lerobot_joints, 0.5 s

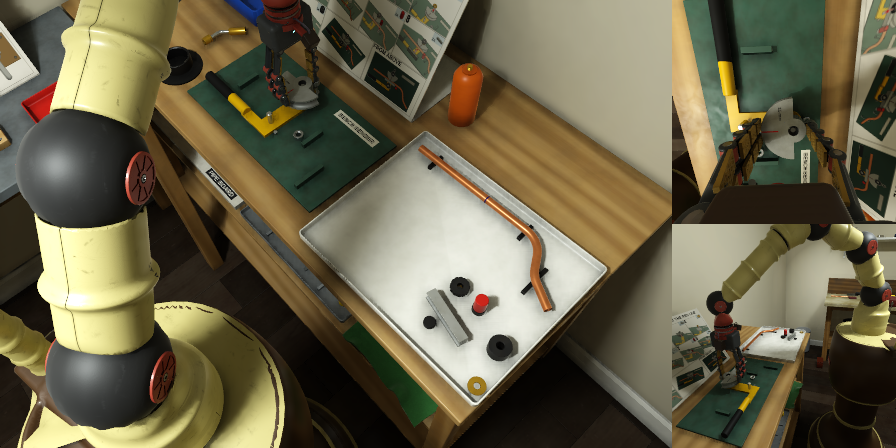R joints -26 35 26 72 0 48 -53, 646 296 74, -1 -1 -100, 98 -20 0, 70. Torso joints 266. Camera 68 -328 943, 36 35 -86, 61 -79 -7
{"j1.pos": -25.8, "j2.pos": 35.1, "j3.pos": 25.5, "j4.pos": 71.5, "j5.pos": -0.4, "j6.pos": 47.9, "j7.pos": -52.7, "grip.pos": 53, "t1.pos": 266.4}

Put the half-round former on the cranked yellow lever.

{"j1.pos": -25.8, "j2.pos": 36.0, "j3.pos": 26.0, "j4.pos": 71.3, "j5.pos": -0.4, "j6.pos": 46.8, "j7.pos": -52.7, "grip.pos": 46, "t1.pos": 266.5}
